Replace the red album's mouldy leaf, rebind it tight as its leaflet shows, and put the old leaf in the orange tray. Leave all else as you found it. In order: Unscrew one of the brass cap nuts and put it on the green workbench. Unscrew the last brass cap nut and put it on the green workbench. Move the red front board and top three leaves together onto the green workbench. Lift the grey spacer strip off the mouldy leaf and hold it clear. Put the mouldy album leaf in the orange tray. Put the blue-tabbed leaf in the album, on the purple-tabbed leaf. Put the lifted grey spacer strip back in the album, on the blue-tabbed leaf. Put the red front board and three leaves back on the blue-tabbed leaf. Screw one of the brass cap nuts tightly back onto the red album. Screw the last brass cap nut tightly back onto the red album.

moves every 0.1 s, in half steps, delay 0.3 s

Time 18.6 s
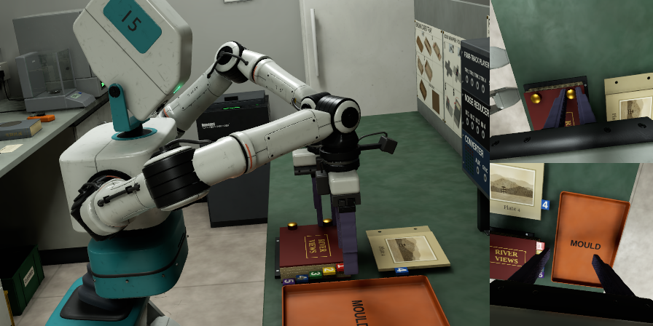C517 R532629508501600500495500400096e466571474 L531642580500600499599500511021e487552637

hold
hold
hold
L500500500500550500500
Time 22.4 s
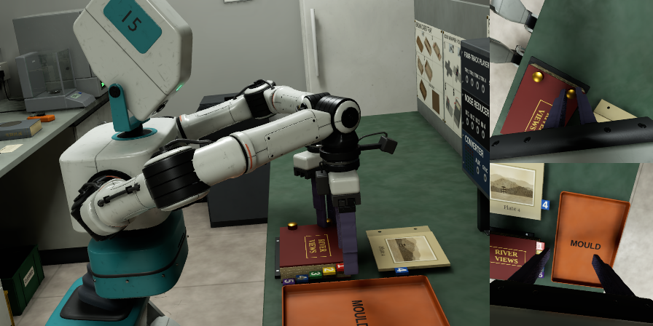C517 R532629508501600500495500400096e466571474 L531642580500600500583500555021e503580650

L500500500500380500500
L500500500500380500500e494480497
L500500500500380500500
L500500500500382500500
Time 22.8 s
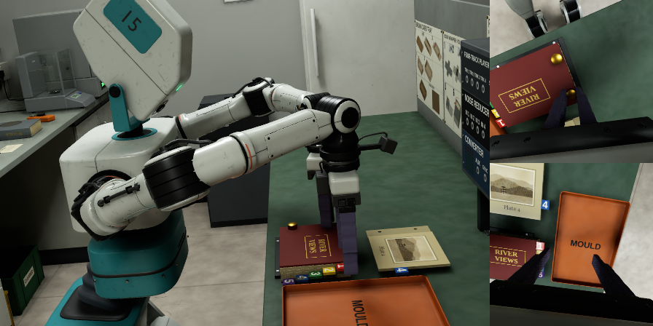C517 R532629508501600500495500400096e466571474 L531642580500600500517500599021e502578650

L500500500500382500500
L500500500500380500500
L500500500500380500500e491478495
L500500500500382500500
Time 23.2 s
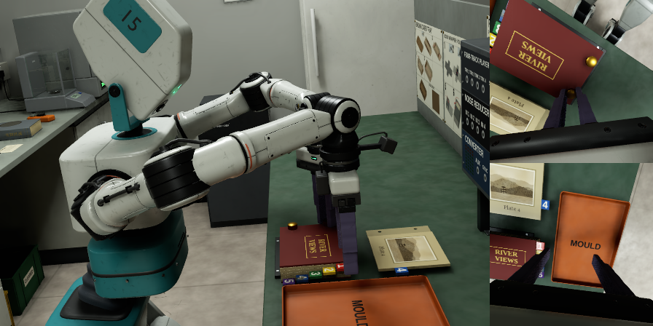C517 R532629508501600500495500400096e466571474 L531642580500600500433500574021e501574649

L500500500500382500500
L500500500500380500500
L500500500500380500500e487474492
L500500500500380500500
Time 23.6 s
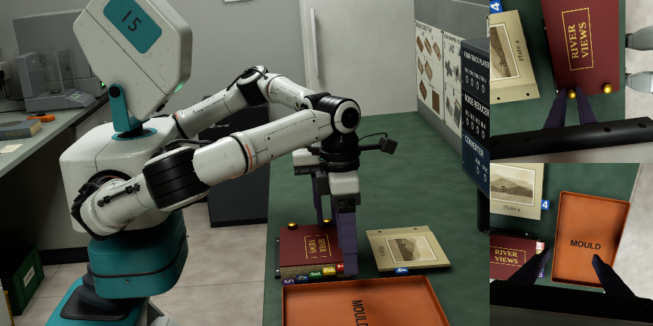C517 R532630508500600500495500400096e466571474 L531642580500600500400500494021e500570648

L500500500500382500500
L500500500500382500500
L500500500500380500500
L500500500500380500500
